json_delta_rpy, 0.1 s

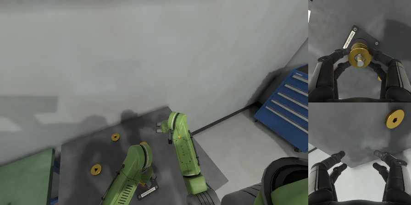R 538 -169 140, 47 3 -88, 15 98 12, 69, tips 18 -43 146, 18 43 146, -18 43 147, -18 -42 146. L 310 -1 97, 1 0 -100, 70 72 0, 39, tips 19 27 145, 18 -28 145, -18 -28 145, -18 28 145. Base. Camera 114 -16 789, 71 -14 -69, -19 -98 0

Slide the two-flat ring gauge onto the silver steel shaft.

{"right": {"grip": 0.56}, "left": {"position": {"x": 0.1, "y": 0.2, "z": -0.6}, "grip": 0.19, "thumb": {"thumb_x": -0.2, "thumb_y": 4.4, "thumb_z": 2.9}, "index": {"index_x": -0.5, "index_y": -4.4, "index_z": 4.4}, "middle": {"middle_x": -0.5, "middle_y": -4.4, "middle_z": 3.9}, "ring": {"ring_x": -0.5, "ring_y": 4.6, "ring_z": 4.0}}}
